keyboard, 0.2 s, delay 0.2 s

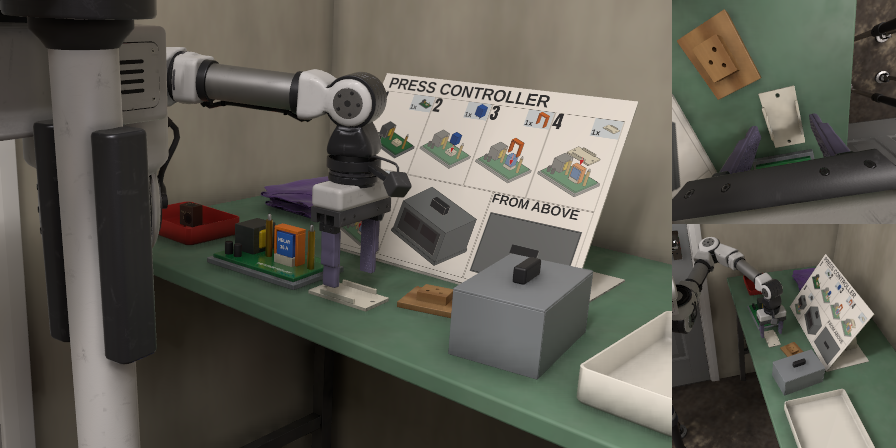R 32 354 1043, 1 100 0, -62 1 -78, 69. Base. Camera 394, 1 27 96, 100 -4 0

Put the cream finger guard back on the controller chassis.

> f9 w1
